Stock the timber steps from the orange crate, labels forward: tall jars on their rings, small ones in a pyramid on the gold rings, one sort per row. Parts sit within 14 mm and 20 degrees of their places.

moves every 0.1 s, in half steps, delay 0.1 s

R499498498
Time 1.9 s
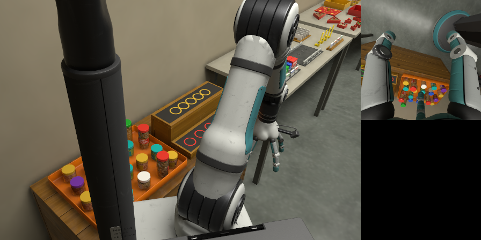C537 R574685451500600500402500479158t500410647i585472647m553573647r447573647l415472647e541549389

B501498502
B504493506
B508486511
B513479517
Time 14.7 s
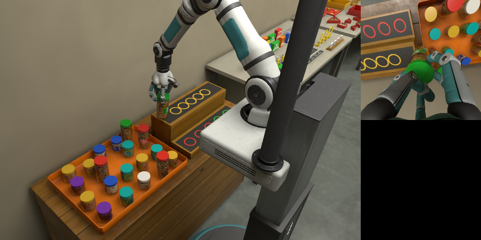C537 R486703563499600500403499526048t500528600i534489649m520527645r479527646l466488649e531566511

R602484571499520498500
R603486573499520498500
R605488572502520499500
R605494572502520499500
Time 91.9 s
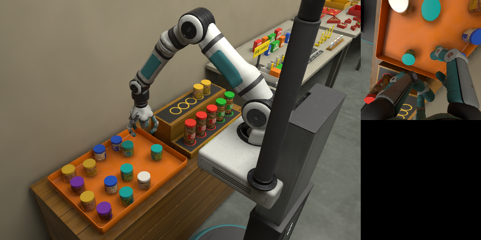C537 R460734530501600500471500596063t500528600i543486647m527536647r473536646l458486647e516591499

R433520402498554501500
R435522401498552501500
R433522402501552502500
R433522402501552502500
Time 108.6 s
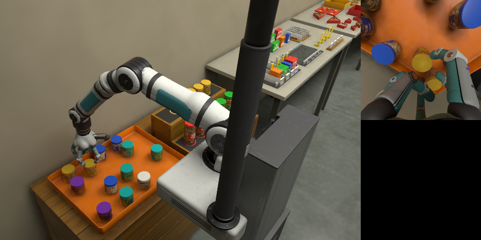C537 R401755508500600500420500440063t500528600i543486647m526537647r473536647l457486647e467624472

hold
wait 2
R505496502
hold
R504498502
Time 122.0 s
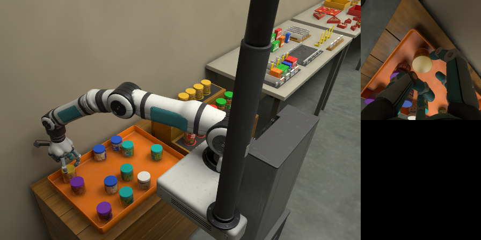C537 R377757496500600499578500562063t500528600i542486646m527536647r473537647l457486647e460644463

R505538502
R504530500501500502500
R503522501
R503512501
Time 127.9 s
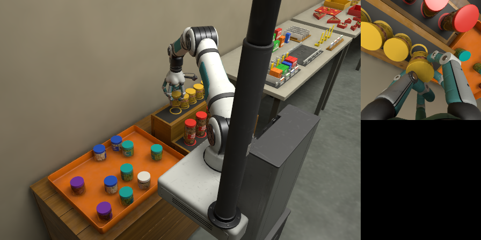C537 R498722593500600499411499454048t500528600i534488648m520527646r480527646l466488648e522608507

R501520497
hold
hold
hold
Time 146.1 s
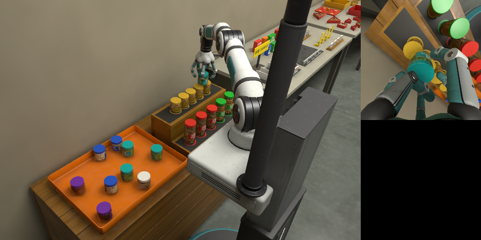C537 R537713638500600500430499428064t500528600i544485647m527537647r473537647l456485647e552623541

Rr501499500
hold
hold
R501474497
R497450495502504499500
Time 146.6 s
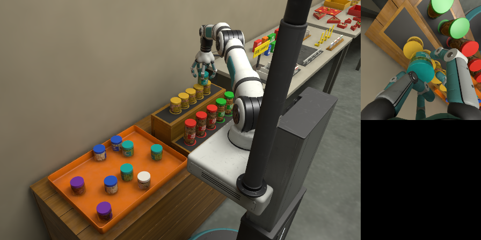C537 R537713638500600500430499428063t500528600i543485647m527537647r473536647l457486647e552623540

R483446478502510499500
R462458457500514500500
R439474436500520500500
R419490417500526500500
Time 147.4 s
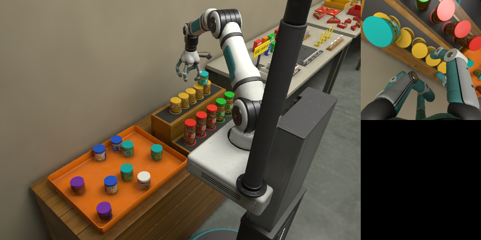C537 R514704614500600500413500450063t500528600i543485647m527537647r473536647l457486647e542598526

R412526410500534500500
R412530410498534501500
R413534411499534503500
R416536412501536502500
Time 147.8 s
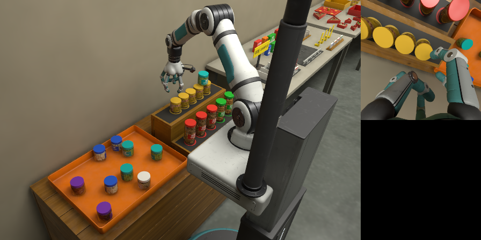C537 R494710595501600500403501474063t500528600i543485647m527537647r473536647l457486647e533592518

R417538414500536500500
R417542414498536501500
R417546414498534501500
R418550416498534501500
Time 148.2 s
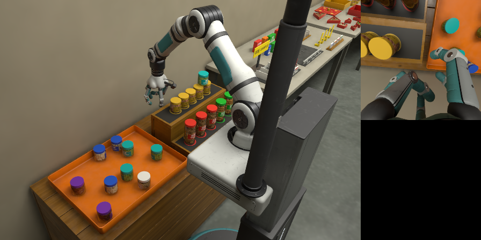C537 R474719575501600501400501502063t500528600i543485647m527537647r473536647l457486647e522592512

R420554419501534502500
R422558420501532502500
R423562421498530501500
R429570427498530501500
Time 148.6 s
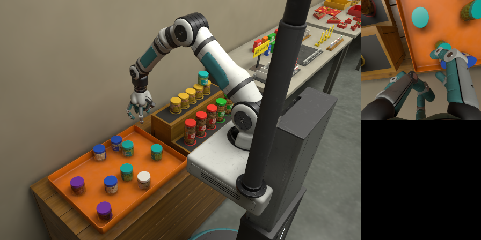C537 R456732557501600501404501527063t500528600i543485647m527537647r473536647l457486647e510599506

R441576439501526502500
R455576452501522502500
R474562471499516503500
R490542487499510503500
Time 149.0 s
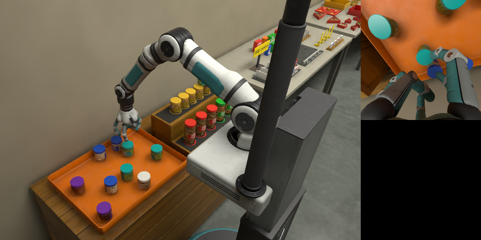C537 R442749543501600501411501546063t500528600i543485647m527537647r473536647l457486647e498611503

R499520498
hold
hold
hold
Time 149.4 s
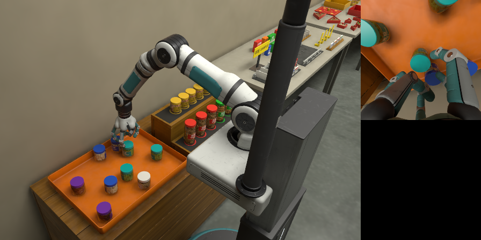C537 R440755541501600500413500550063t500528600i543485647m527537647r473536647l457486647e496616503

hold
R502498499
R503498501
R504498502
hold
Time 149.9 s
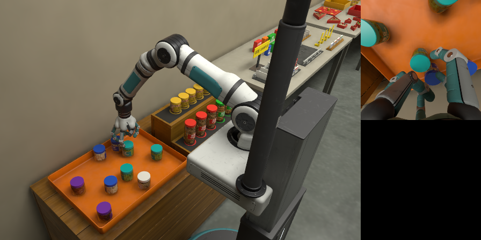C537 R440755541500600500413500550063t500528600i543485647m527537647r473536647l457486647e496616503

hold
hold
R502526503
R502554508
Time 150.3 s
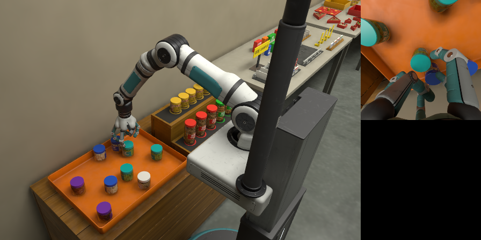C537 R440755542500600500413500550063t500528600i543485647m527537647r473536647l457486647e496616503

R504556507
R503540505
R503526501
R504514500
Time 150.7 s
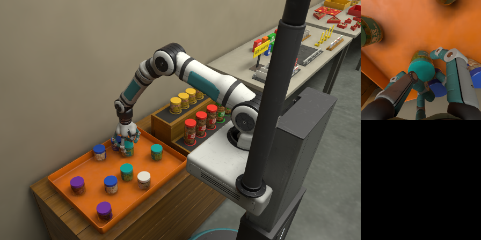C537 R440767543501600500413500550063t500528600i543485647m527537647r473536647l457486647e494625505

R503504501
hold
R502498499
hold
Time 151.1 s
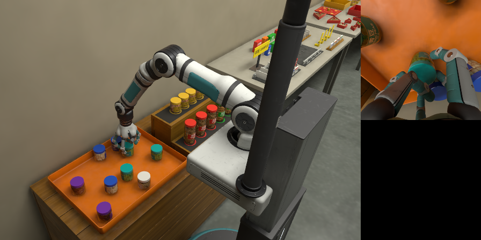C537 R441768543500600500413500550063t500528600i543485647m527537647r473536647l457486647e494627506

Ri490504499m494491500r506492500l510504500
Ri489504500
Ri489504500l511504500
Ri492503500l508502500
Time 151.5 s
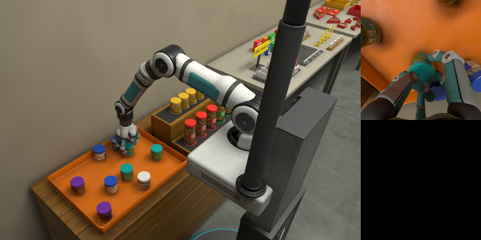C537 R440768543500600500413500550053t500528600i536488647m522530647r478530647l465489647e494627506

Ri489504499m496496500r502498500l508502500
Ri488505498m495495499r503496499l512504498
Ri486505496m494493498r504495499l514504497
Ri483506494m494492497r506493498l516505495
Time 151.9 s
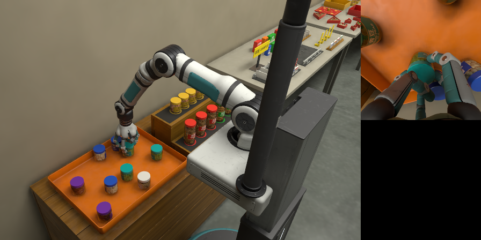C537 R440768543500600500413500550051t500528600i533489649m521530648r478530647l466489649e494627506

Rm494491495r507492497l518505493
Rr507491496
hold
hold
hold
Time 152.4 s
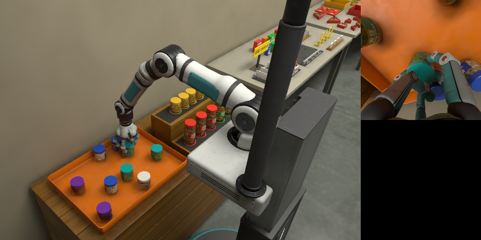C537 R441768543501600500413500550049t500528600i533489649m521528646r479528647l467489648e494627506

R503472501498498501500
R504442502498494501500
R511406512501486502500
R523386521500476500500
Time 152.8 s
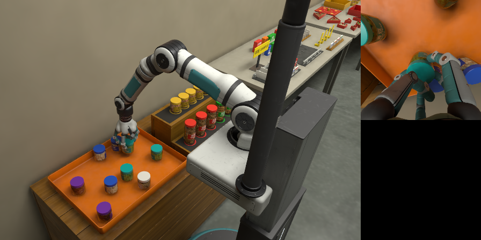C537 R441760543500600500411500546049t500528600i534489649m521528646r479527647l467488648e495622505

R539380536500470500500
R552390547500468500500
R563400559500466500500
R570410566499464498500
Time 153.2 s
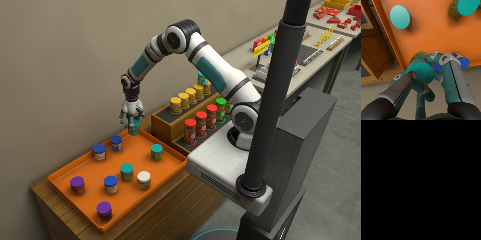C537 R450735552499600500403499525049t500528600i534489649m521528646r479527647l467488648e505603505

R576418570499464498500
R578426573500464500500
R583432577500462500500
R584438579499462498500
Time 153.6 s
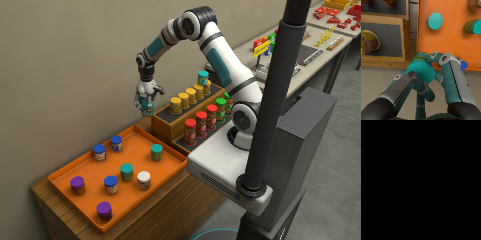C537 R466718568499600500400499497049t500528600i534489649m521528646r479527647l467488648e518592508

R587442582502462499500
R587448582502460499500
R588452583500460500500
R591458584499462498500
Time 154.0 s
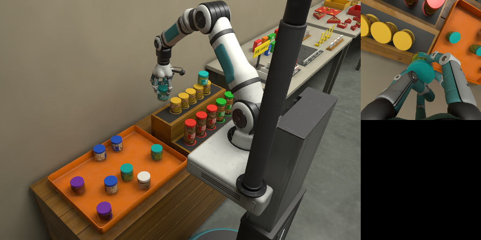C537 R485705586500600500406499467049t500528600i534489649m521528646r479527646l467488648e529588512

R592464586502464499500
R592470586502464499500
R592474586500464500500
R591482584500466500500
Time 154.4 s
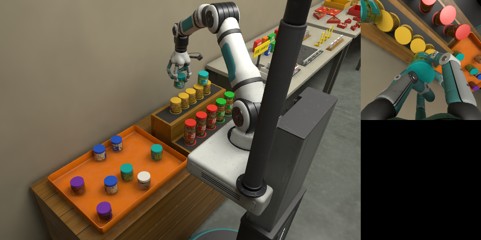C537 R506698606500600499418499442049t500528600i534489649m521528646r479527646l467488648e539590519

R586496580502470499500
R576512570502474499500
R549530546502478499500
R523544521502484499500
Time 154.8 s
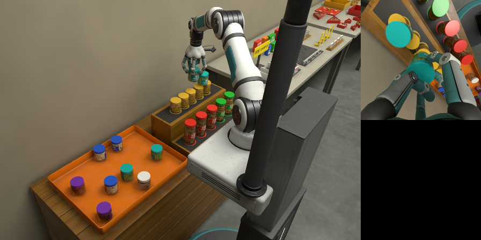C537 R524699623500600499433499426049t500528600i534489649m521528646r479527646l467488648e546600529

R507546505502488499500
R502540499502492499500
R501520497500496500500
R500504496500498500500
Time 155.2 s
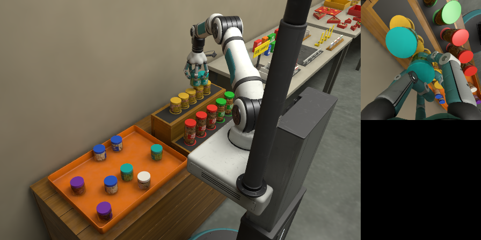C537 R525709625501600499440500420049t500528600i534489649m521528646r479527646l467488648e547607533

hold
hold
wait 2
R500498496
hold
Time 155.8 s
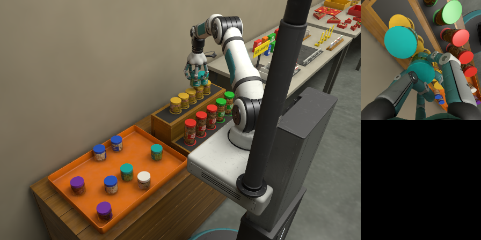C537 R525709625501600499440500420049t500528600i534489649m521528646r479527646l467488648e547607533

R500496496
hold
hold
R503510501501494502500
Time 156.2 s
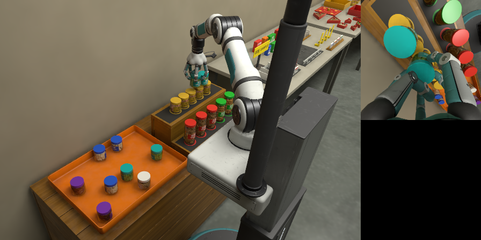C537 R525709624501600499440500420049t500528600i534489649m521528646r479527646l467488648e547607533

R506522503501488502500
R505522502500490500500
R502512499503496501500
hold
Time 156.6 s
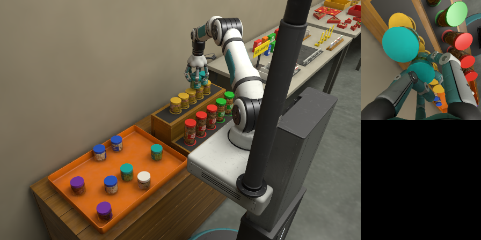C537 R526713625500600499445499416049t500528600i534489649m521528646r479527646l467488648e547609534

Ri492503496m499499501r501501500l506505497
Ri491504496r501502500l508507496
Ri489504495r502502500l509508495
Ri485505494m497496499r503499499l513508494
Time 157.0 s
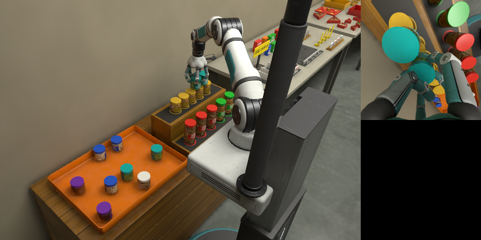C537 R526714625500600501445500416051t500528600i534489648m521530647r479530647l467490648e547609534

Ri500500497m503504500r497506500l499502498
Ri507498498m506508500r494509500l492498498
Ri509497499m507510500r492509500l492495499
R501498497i513496501m505507500r495505500l489492500
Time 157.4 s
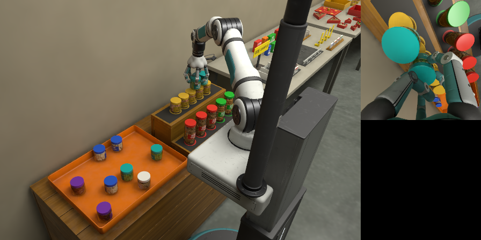C537 R526714625500600500445500416058t500528600i534490646m524533648r477535647l464492646e547609534

Ri507497501m501501499r499499500l494495501
Ri502499501m499498499r501497500l498498501
Rm498497499l501500500
Rl502500500
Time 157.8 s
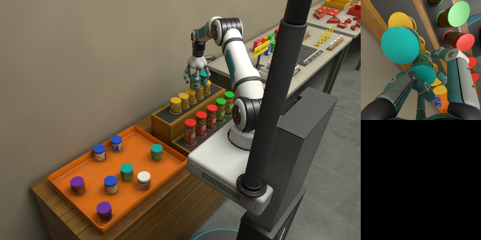C537 R526714625500600500445500416065t500528600i544486647m528538647r473539647l455486647e547609534

Ri499500500
hold
hold
R501476497500502500500
R499456494500508500500r500499499
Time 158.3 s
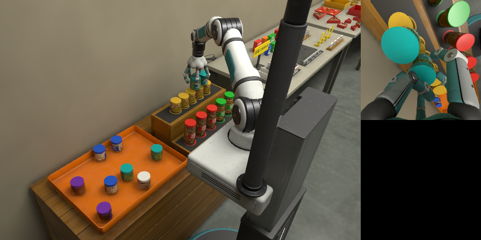C537 R526714625500600500445500416063t500528600i543486647m526537647r473537647l457486647e547609534

R489454476500518500500
R476466454500528500500
R459478424500544500500
R445488398500558500500
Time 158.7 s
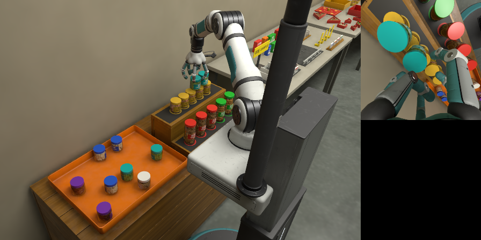C537 R522706618500600501431500427063t500528600i543486647m526537647r474536646l457486647e546601530

R438498386500568500500
R438508386498574501500
R441516387498576501500
R442522388498578501500
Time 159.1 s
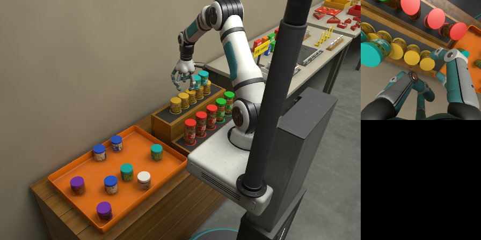C537 R509707594500600501404500472063t500528600i543486647m526537647r473536646l457486647e541587517

R443528392498580501500
R444534396498580501500
R445540398498578501500
R448546401498578501500
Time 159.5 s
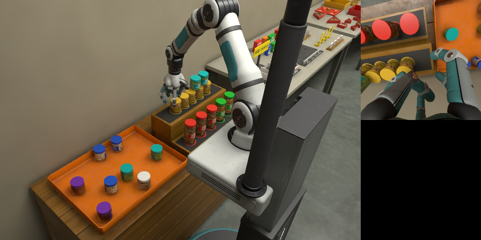C537 R495714570500600501405500532063t500528600i543486647m526537647r473536646l457486647e535581507

R450558404498578501500
R452570407498578501500
R455582415499576503500
R460592426501572502500
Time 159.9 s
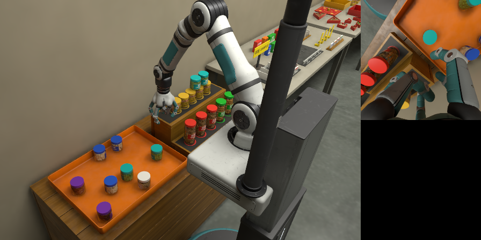C537 R484728549501600500439500580063t500528600i543486647m526537647r473536646l457486647e526583503

R473598444499566503500
R482598464499556503500
R492578482498542501500
R498552492500526500500
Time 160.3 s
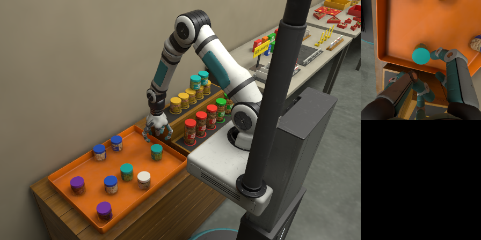C537 R478750538500600500481500598063t500528600i543486647m526537647r473536646l457486647e513595506

R502526499501514502500
hold
hold
hold
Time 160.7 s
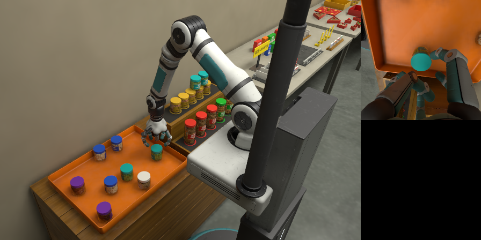C537 R478755538500600500491500600063t500528600i543486647m526537647r473536646l457486647e510600508

R502498499
hold
R503498501
hold
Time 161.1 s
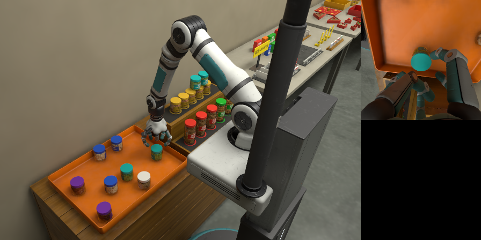C537 R478755537500600500491500600063t500528600i543486647m526537647r473536646l457486647e510600508

hold
hold
R503526501
R503550501
R503550501
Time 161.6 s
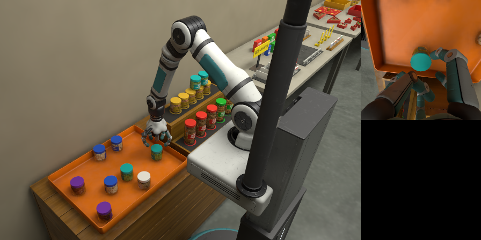C537 R478757538500600500491500600063t500528600i543486647m526537647r473536646l457486647e509602508

R503538501
R503524501
R503514501
hold
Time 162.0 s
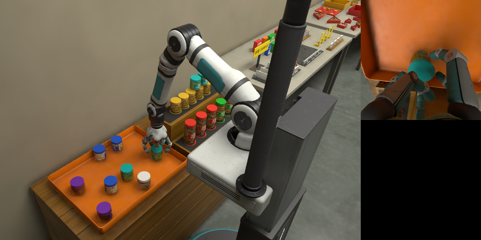C537 R478766538500600500491500600063t500528600i543486647m526537647r473536646l457486647e507609511

hold
hold
hold
Ri489503500m494491500r506492500l510504500
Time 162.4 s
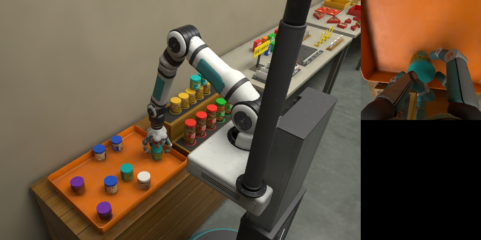C537 R478767538500600500491500600063t500528600i543486647m526537647r473536646l457486647e506610512

hold
Ri489504500l511504500
Ri488504499l508502500
Ri488504498r502498500l511503499
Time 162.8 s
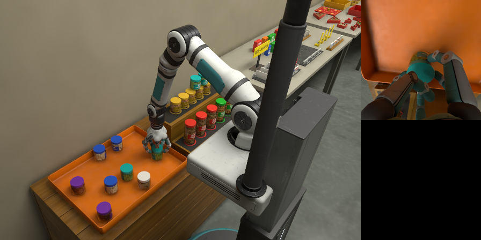C537 R478767538500600500491500600052t500528600i535489647m522530647r478530646l465489647e506610512

Ri487505497m497496498r503496500l512503498
R502500499i484505495m496495498r505495500l514503497
Ri483505493m496493497r506493499l517503495
Ri482505493m495492497r507492498l518503493
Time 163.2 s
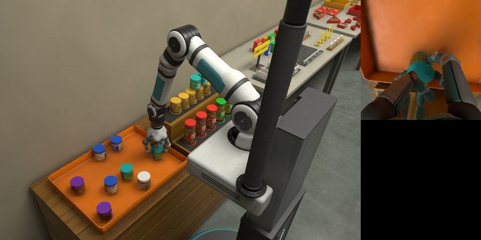C537 R478767538500600500491500600051t500528600i534490649m521529647r479529647l466489649e506610511

Rm495491496r507491496
hold
hold
R502476499500496500500
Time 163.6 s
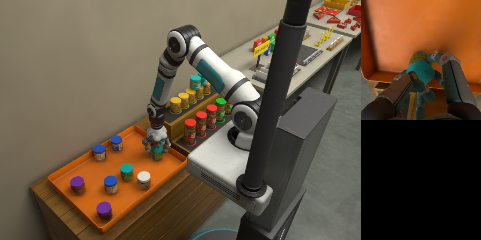C537 R478767538500600500490500600049t500528600i534488648m521528646r480528647l467488648e506610511

R502448499500490500500
R502416499500474500500
R504392502500456500500
R509384516500446500500
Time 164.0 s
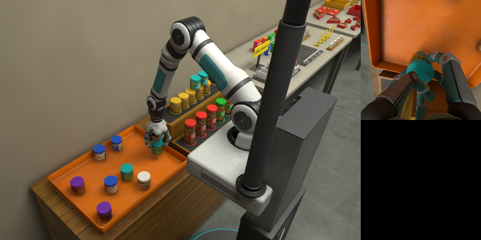C537 R478754538500600500476500597048t500528600i534488648m521527646r480527647l467487648e510601508

R518388531500440500500
R526396550500436500500
R534404564499434498500
R538412575499432498500
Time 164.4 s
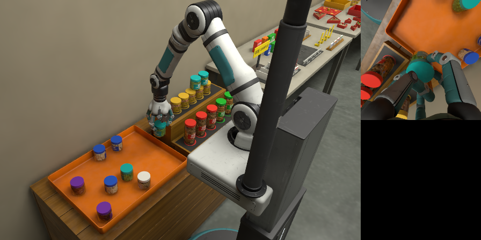C537 R482730546499600500434499575048t500528600i534488648m521527646r480527647l467487648e521585502

R542420582500432500500
R546428586500430500500
R546434589500428500500
R546438593502428499500
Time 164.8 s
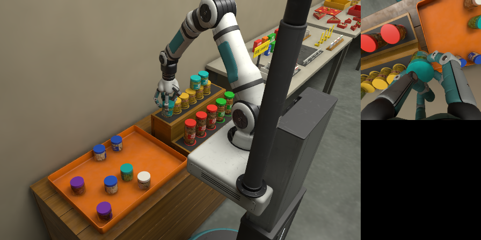C537 R491713565499600500405499532048t500528600i534488648m521527646r480527647l467487648e532579503

R549442594502428499500
R550450596502430499500
R551456598502432499500
R553464601502434499500
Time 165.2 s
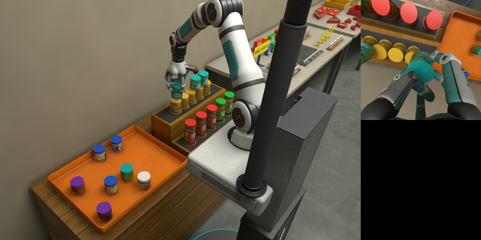C537 R502701586499600500402499478048t500528600i534488648m521527646r480527647l467487648e538581509

R552472599502438499500
R546490586500446500500
R538508571500456500500
R523532545502466499500
